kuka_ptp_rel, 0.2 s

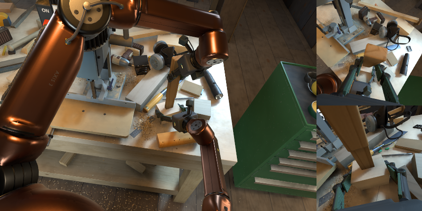R joints 73 -3 -60 31 -71 35 -60, 677 352 3, 21 82 -53, 97 -25 0, 99. L joints 127 53 -130 72 -74 81 -75, 671 346 227, 13 50 -86, 97 -24 1, 41. Torso joints 389. Camera 167 -52 801, 47 43 -77, 77 -63 12

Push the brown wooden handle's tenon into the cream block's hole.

R: PTP_REL {A1 0.03, A2 0.15, A3 -0.06, A4 0.27, A5 -0.08, A6 -0.02, A7 0.23}
R: GRIP(88.3)
L: PTP_REL {A1 -1.84, A2 -0.20, A3 2.23, A4 0.16, A5 -1.92, A6 0.70, A7 1.39}
L: GRIP(29.8)
